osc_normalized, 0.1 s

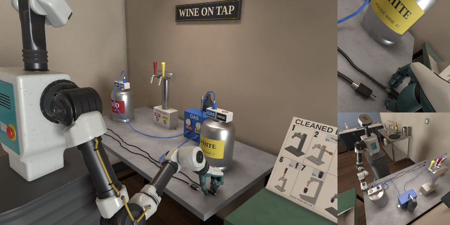R 458 -368 756, 5 -10 -99, 98 -17 6, 30, tips 15 24 124, 23 69 125, 7 69 126, -10 40 66, -21 39 60. Base. Camera -306 -753 1363, 75 59 -32, 62 -78 1

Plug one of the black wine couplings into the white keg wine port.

[0.000, 0.000, 0.000, 0.000, 0.000, 0.000, 0.36, 0.000, 0.000, 0.000, 0.000, 0.000, 0.000, 0.000, 0.000, 0.000, 0.000, 0.000, 0.000, 0.000, 0.000, 0.000, 0.000, 0.000, 0.000]
